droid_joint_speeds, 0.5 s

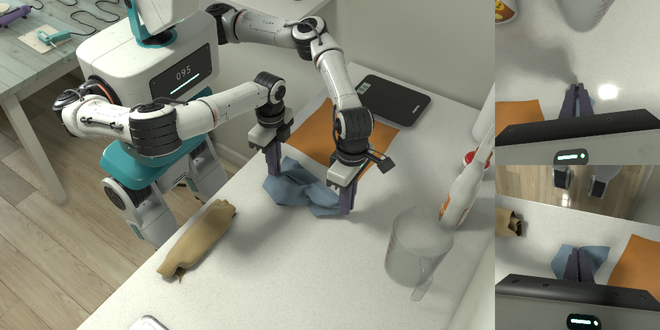R joints 112 4 -104 96 -73 75 -96, 394 49 952, 8 1 -100, -7 100 0, 4. L joints 103 5 -108 50 -73 83 -135, 608 57 957, 8 0 -100, 3 -100 0, 8. Torso joints 339. Base. Camera 864 -595 1837, -44 51 -74, 77 64 -3

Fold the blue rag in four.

[0.14, -0.04, 0.16, -0.03, 0.15, 0.15, 0.09, 0.96, 0.13, 0.06, 0.07, 0.01, 0.07, 0.20, -0.05, 0.95, 0.000, 0.000, 0.000, 0.000]
